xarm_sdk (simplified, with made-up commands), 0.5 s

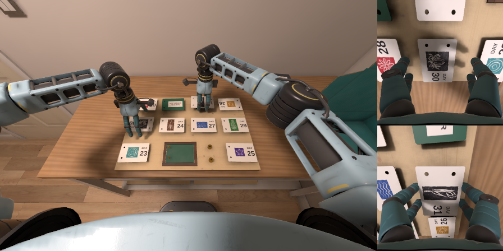R 587 -65 55, 0 0 -100, 100 -2 0, 73, tips 19 -44 131, 19 45 131, -19 44 131, -19 -45 131. L 464 215 64, 0 -1 -100, -100 0 0, 112, tips 19 65 131, 19 -65 131, -19 -65 131, -19 65 131. Base. Head 0 56. Camera 126 1 535, 56 0 -83, 0 -100 0
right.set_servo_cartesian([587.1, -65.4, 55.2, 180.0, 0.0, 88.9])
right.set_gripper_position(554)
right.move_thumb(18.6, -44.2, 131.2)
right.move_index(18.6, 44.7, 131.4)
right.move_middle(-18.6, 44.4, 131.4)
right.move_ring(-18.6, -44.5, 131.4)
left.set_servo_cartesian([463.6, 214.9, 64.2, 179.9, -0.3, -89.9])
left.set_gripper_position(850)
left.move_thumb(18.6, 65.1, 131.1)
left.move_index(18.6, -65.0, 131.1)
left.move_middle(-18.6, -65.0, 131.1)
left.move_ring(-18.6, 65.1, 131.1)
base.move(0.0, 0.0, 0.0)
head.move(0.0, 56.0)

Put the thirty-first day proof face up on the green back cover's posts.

right.set_servo_cartesian([477.0, -30.2, 70.6, 180.1, 0.0, 89.5])
right.set_gripper_position(442)
right.move_thumb(18.6, -36.4, 131.3)
right.move_index(18.6, 32.2, 131.4)
right.move_middle(-18.6, 32.2, 131.4)
right.move_ring(-18.6, -32.2, 131.4)
left.set_servo_cartesian([463.5, 214.9, 64.3, 179.9, -0.2, -89.9])
left.move_thumb(18.6, 65.1, 131.5)
left.move_index(18.6, -65.1, 131.5)
left.move_middle(-18.6, -65.1, 131.5)
left.move_ring(-18.6, 65.1, 131.5)
base.move(-0.1, 0.0, 0.0)
